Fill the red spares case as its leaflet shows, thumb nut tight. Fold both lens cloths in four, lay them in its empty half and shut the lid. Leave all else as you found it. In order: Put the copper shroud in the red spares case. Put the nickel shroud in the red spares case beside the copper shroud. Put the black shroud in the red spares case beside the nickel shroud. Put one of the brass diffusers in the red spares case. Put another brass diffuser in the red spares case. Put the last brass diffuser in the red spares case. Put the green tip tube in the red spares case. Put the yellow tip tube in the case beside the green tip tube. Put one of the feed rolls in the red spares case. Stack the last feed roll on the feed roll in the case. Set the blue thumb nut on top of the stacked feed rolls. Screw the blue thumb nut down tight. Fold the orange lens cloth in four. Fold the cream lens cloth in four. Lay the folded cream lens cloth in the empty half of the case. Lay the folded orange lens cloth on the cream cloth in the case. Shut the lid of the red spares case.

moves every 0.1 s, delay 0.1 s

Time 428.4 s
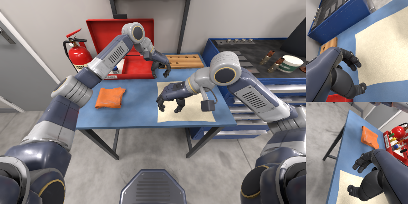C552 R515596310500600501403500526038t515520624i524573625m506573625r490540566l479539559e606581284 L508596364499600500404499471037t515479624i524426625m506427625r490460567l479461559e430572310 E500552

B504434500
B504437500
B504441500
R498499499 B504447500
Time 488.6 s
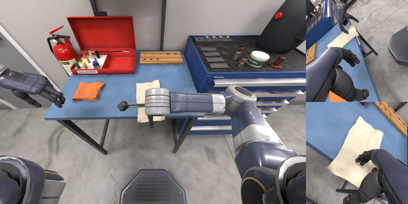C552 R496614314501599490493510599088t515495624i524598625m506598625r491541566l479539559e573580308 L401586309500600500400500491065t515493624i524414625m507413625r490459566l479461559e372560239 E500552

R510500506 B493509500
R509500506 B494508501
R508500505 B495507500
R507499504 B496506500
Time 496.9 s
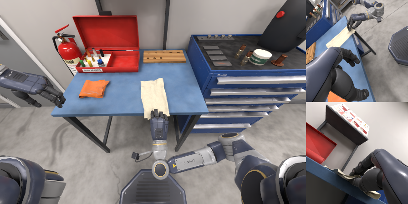C552 R500619320496534594498406534000t515539625i524549625m507550627r490540563l479539557e579616279 L401586309500600500400500491065t515493624i524414625m507413625r490459566l479461559e371560239 E500552

Re502504493
R501501498r500500497l500500498
Rr500501497l500500498
R501501498
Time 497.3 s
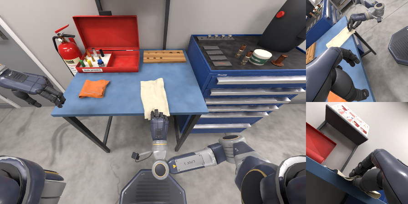C552 R500619320496534594498406534000t514539625i524548625m506550626r490540560l479539554e579617277 L401586309500600500400500491065t515493624i524414625m507413625r490459566l479461559e371560239 E500552

Rr500501498l500501498
hold
Rr499501498
Rl500501499
Rr499501499
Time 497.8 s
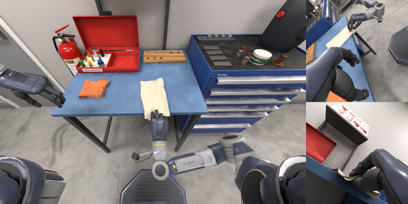C552 R500620320496534594498406534000t514539625i524548625m506550626r490541556l479540552e579617277 L401586309500600500400500491065t515493624i524414625m507413625r490459566l479461559e371560239 E500552

Rr500502499l500501499
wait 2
R500492502497500500500
R500484505494500500500
R501481507492500500500
R501481507492500500500
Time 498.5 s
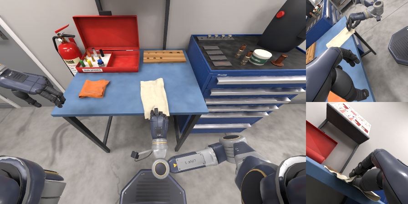C552 R500617321496539592498408538000t514539625i524548625m506550626r490543556l478541551e580617278 L401586309500600500400500491065t515493624i524414625m507413625r490459566l479461559e371560239 E500552

R500481510490500500500
R500482512489500500500
R500482513488500500500
R499482513488500500500
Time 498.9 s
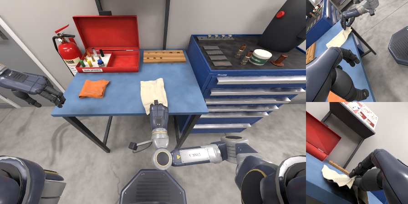C552 R499609325496552585498415552000t514539625i524548625m506550626r490543556l478541551e580617277 L401586309500600500400500491065t515493624i524414625m507413625r490459566l479461559e371560239 E500552

R499482513489499499500
R500483513489499499500
R500486515488500500500
R499489517487500500500
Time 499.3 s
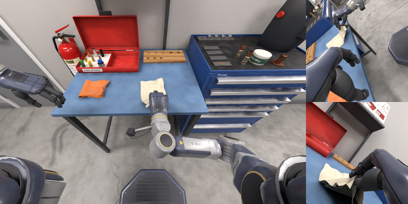C552 R499602332497569572496427569000t514539625i524548625m506550626r490543556l478541551e572619279 L401586309500600500400500491065t515493624i524414625m507413625r490459566l479461559e371560239 E500552

R499491518487500500500
R500492518488500500500
R499492517488500500500
R499491517487500499500
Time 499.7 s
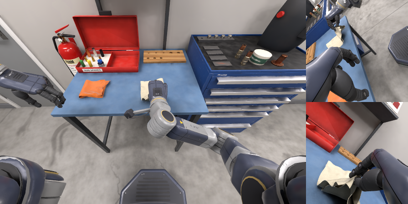C552 R498599340497582558496442582000t514539625i524548625m506550626r490543556l478541551e566614287 L401586309500600500400500491065t515493624i524414625m507413625r490459566l479461559e371560239 E500552

R499491518487500499500e489480523
R499492518487500500500e491480521
R499496517487500500500
R499499517487500500500
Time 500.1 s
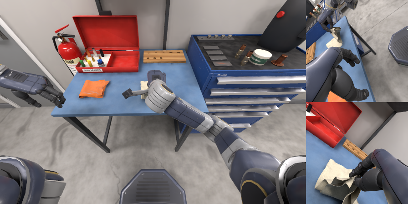C552 R497596347498592540495460592000t514539625i524548625m506550626r490543556l478541551e562606296 L401586309500600500400500491065t515493624i524414625m507413625r490459566l479461559e371560239 E500552

R500501518487500499500
R500502518487500499500
R499502518486500500500
R499501518486500500500
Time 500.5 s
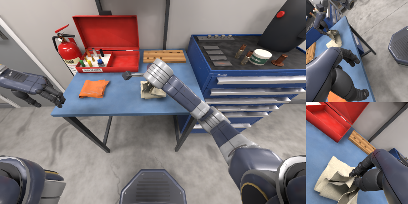C552 R497597354499597523495477597000t514539625i524548625m506550626r490543556l478541551e558601300 L401585308500600500400500491065t515493624i524414625m507413625r490459566l479461559e371560239 E500552

R499501518487500500500
R499502518487500500500
R499506517488500500500
R500509516489500500500
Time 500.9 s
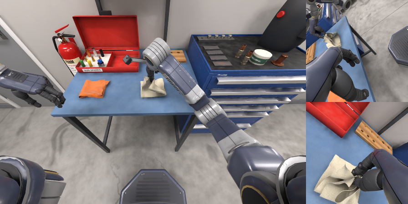C552 R495598361500600501495499600000t514539625i524548625m506550626r490543556l478541551e553594305 L401585308500600500400500491065t515493624i524414625m507413625r490459566l479461559e371560238 E500552

R500511516489500500500
R500510516489500499500
R499511516490500499500
R500510515491501500500
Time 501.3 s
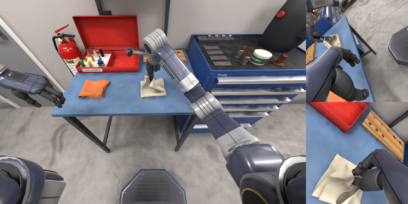C552 R495603368501599483495517598000t514539625i524548625m506550626r490543556l478541551e548588308 L401585308500600500400500491065t515493624i524414625m507413625r490459566l479461559e371560238 E500552

R501506508494501500500
R501501502
hold
hold
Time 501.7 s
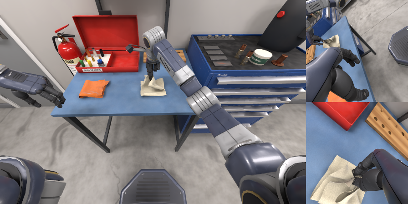C552 R495606372501596474496526596000t514539625i524548625m506550626r490543556l478541551e545583309 L401585308500600500400500491065t515493624i524414625m507413625r490459566l479461559e371560238 E500552

hold
hold
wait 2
R501503502499500500500
R501507505497500500500
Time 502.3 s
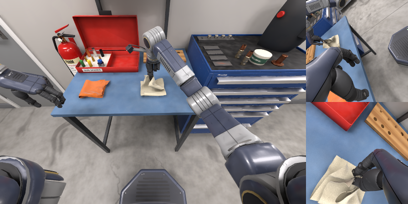C552 R495606372501597474496526596000t514539625i524548625m506549626r490543556l478541551e545583309 L401585308500600500400500491065t515493624i524414625m507413625r490459566l479461559e371560238 E500552

R501509506496500500500
R500509506497500500500
R500509506497500500500
R501509506497500500500
